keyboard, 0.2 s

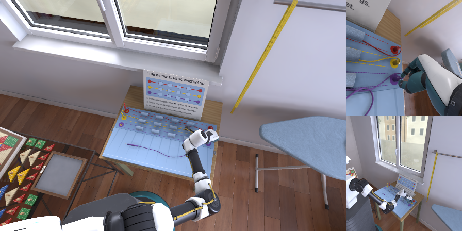R 219 1076 408, 16 98 -15, 69 0 73, 0, tips 15 35 124, 16 56 126, 6 43 74, -10 40 66, -22 39 60. Base. Camera 1118, -1 88 48, 100 1 0

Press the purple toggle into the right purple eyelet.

> f6 s1 thumb 0 -1 0 index 0 -2 -1
